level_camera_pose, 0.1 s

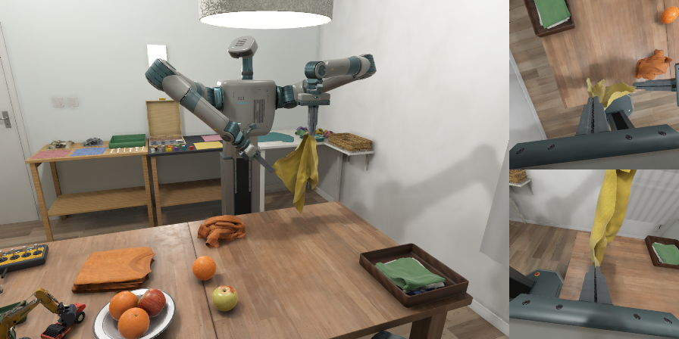R 74 439 1324, 68 70 21, 29 0 -96, 2. L 250 275 1342, 0 100 0, -98 0 -21, 2. Base. Camera 712, 0 32 95, 100 0 0
R519610581568570521529500404002 L563569586500600500402500479002 B500500500

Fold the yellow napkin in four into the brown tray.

R516608581562576519529500404000 L564571588500600500407500464000
